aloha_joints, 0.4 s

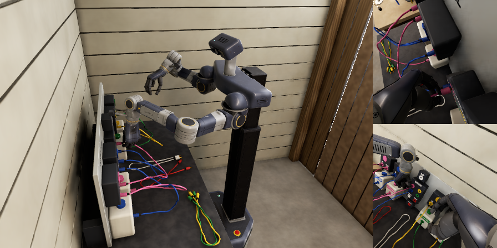R joints 59 97 -46 119 86 -85 52, 425 -141 406, 17 22 -96, 95 23 22, 24, tips 15 27 124, 24 66 126, 6 66 125, -10 40 66, -21 39 60. L joints 21 96 -83 65 84 -94 149, 614 97 248, 30 -54 -79, 11 -80 59, 8, tips 15 -36 125, 24 -59 125, 6 -58 125, -10 -40 66, -22 -39 59. Torso joints 600. Base. Camera 600 1242 1014, -22 -83 -51, -97 25 2
[0.371, 1.684, -1.452, 1.140, 1.468, -1.637, 2.606, 0.08, 0.015, -0.036, 0.125, 0.024, -0.059, 0.125, 0.006, -0.058, 0.125, -0.010, -0.040, 0.066, -0.022, -0.039, 0.059, 1.034, 1.690, -0.796, 2.076, 1.506, -1.492, 0.900, 0.25, 0.015, 0.027, 0.124, 0.024, 0.066, 0.126, 0.006, 0.066, 0.125, -0.010, 0.040, 0.066, -0.021, 0.039, 0.060, 0.600, 0.000, 0.000, 0.000]

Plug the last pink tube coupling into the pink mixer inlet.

[0.370, 1.684, -1.453, 1.138, 1.467, -1.636, 2.605, 0.00, 0.015, -0.040, 0.124, 0.024, -0.054, 0.125, 0.007, -0.051, 0.125, -0.010, -0.040, 0.067, -0.021, -0.040, 0.058, 1.034, 1.690, -0.797, 2.076, 1.505, -1.492, 0.900, 0.25, 0.015, 0.027, 0.124, 0.024, 0.066, 0.126, 0.006, 0.066, 0.125, -0.010, 0.041, 0.066, -0.021, 0.039, 0.060, 0.600, 0.000, 0.000, 0.000]
